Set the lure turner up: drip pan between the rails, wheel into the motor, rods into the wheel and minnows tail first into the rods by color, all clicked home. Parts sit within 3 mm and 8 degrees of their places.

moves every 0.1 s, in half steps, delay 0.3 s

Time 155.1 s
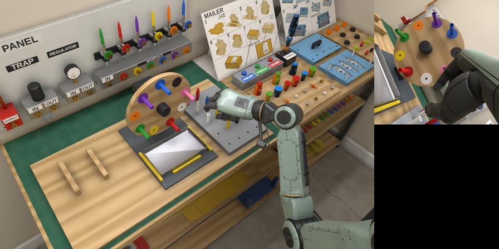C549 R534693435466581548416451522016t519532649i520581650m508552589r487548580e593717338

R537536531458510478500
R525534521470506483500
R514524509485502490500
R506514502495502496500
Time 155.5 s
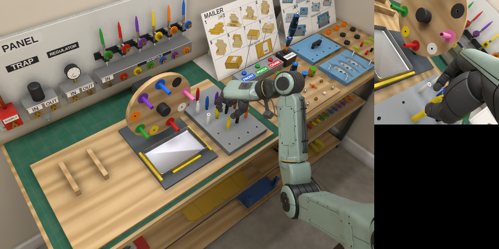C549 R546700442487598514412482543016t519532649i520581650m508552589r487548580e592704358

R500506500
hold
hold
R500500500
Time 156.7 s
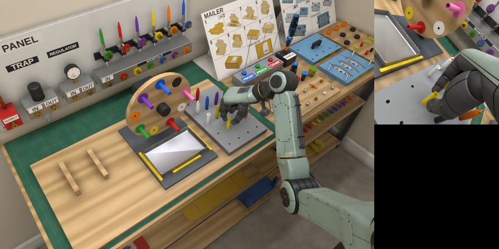C549 R549712444494600503412493547003t519540649i521572651m508552589r487548580e592702361

Rt501507497i502491497m500500497r500500497
Rt501510496i502488496m500500496r500500496
R498496499501498498500i501490497m500500496
R500488497t501511497m500500496r500500497
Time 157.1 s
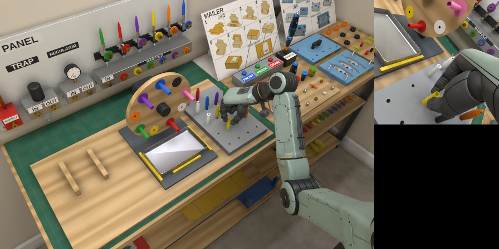C549 R549712444494600503412493547000t519542649i521570651m508552589r487548579e592703360

R494478492508494499500m500500496r500500497
R487470484520488498500i502490496m500500496r500500497
R478472474531480497500t502510497m500500496r500501497
R468484463542474496500m500500496r500501497
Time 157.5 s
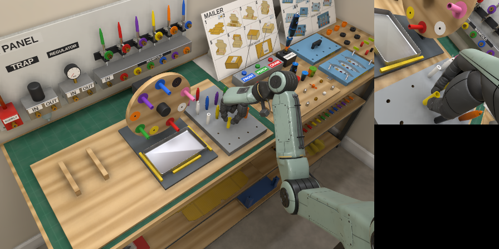C549 R549710444494600505411493546000t519543648i521569650m508552584r487549575e592702361

R463496456549468497500
R459504453552466497500i501490497m500501497r500501497
R457506449552466497500
R454506443552468497500
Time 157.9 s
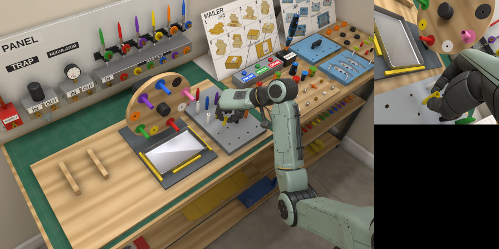C549 R543706438494595531405485527000t519543648i522569650m508552579r487550571e590707354

R449504439552468497500i502489497m500501499r500501499
R443504434552466497500
R437504435552466497500
R432504438552466497500
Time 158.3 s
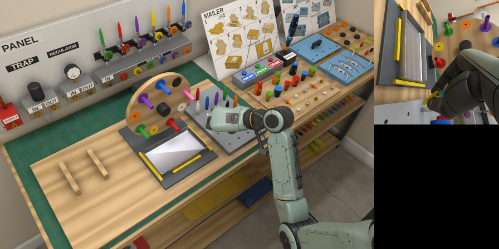C549 R533706428484576563402483495000t519543648i521569650m508554576r487550568e590718336

R430508447552466497500
R428514461552466497500
R428518477551466498500
R430522491548468498500
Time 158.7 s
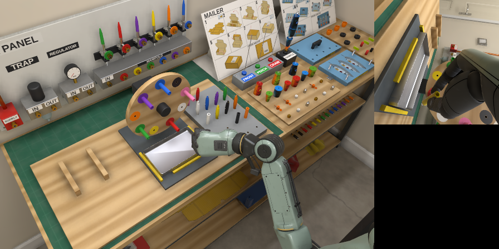C549 R518705415467547582406494465000t519543648i522569650m508554576r487551568e592724318

R432524503544472497500
R438520516537476497500
R448516522527482499500
R466510521516488500500
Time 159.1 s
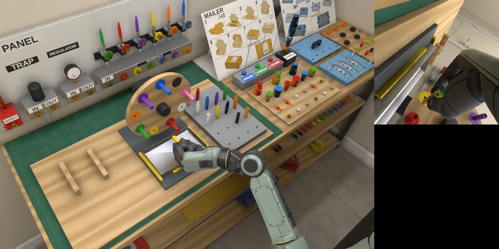C549 R501708410447516584417513446000t519543648i522569650m508554576r487551568e593726311

R483504514
R495500506501498498500
hold
R500500500
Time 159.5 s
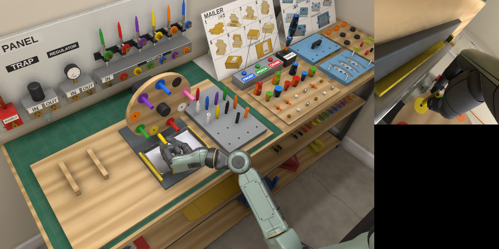C549 R491710414438501579424524440000t520543648i522569650m508554576r487551568e589724316

hold
R499498502500498500500
R501494506498490499500
R501494508497486497500
R497496510
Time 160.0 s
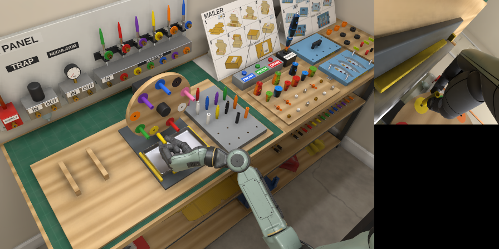C549 R491710414438502578424525439000t520543648i522569650m508554576r487551568e589724317

R494500510
R494500508
R495500506
hold
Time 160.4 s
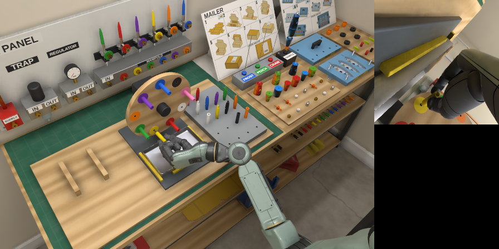C549 R490709416433503574429525434000t520543648i522569650m508554576r487551568e587723321

R499500502
hold
hold
R499500502t503512496i502487495
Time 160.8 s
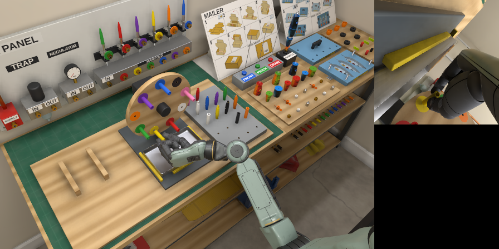C549 R489709417433503574429525434000t519543648i522569650m508554576r487551568e587722323

R496498507t503519494i503480492m500500501
R495498509t503521492i503478491
R495500509t503522492
R491498514
